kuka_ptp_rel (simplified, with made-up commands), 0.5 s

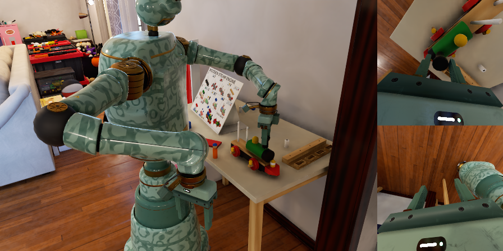R joints 82 95 -94 118 -123 88 -76, 320 -467 181, 0 0 -100, -96 26 0, 68. L joints 78 21 -88 90 106 -104 -88, 469 68 145, 0 0 -100, 17 99 0, 44. Torso joints 373. Base. Camera 500 -999 711, -29 86 -43, 96 29 -6

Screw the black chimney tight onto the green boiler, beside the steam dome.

L: PTP_REL {A1 5.17, A2 -0.08, A3 -7.12, A4 0.21, A5 1.28, A6 7.09, A7 59.20}
